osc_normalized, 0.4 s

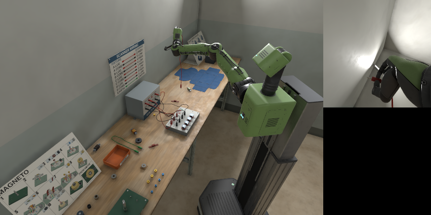R 331 -861 547, -24 -94 -23, -7 -21 97, 1, tips 18 34 106, 20 55 108, 6 45 62, -11 43 55. Base. Camera 645 751 1059, -9 -79 -61, -99 12 -1

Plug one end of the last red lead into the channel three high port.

[0.000, 0.000, 0.000, 0.000, 0.000, 0.000, 1.00, 0.000, 0.000, 0.000, 0.000, 0.000, 0.000, 0.000, 0.000, 0.000, 0.000, 0.000, 0.000, 0.000, 0.000, 0.000]
